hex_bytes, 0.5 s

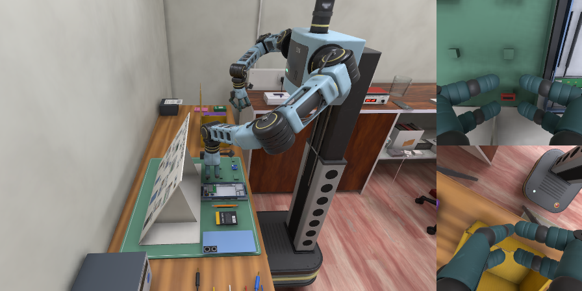R 131 536 1212, 12 99 8, 55 0 -84, 0, tips 1 0 133, 19 13 106, -19 13 105, -19 -12 105. L -16 653 780, 0 100 0, 6 0 -100, 19, tips 19 18 109, 19 -18 109, -19 -18 109, -19 18 109. Base. Camera 676, 1 54 84, 100 -2 0

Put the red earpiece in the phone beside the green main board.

800800800800800800FFF8008008008008008008008008008008008007F97F7894800800800D36800800800800800800800800800800800800800800800
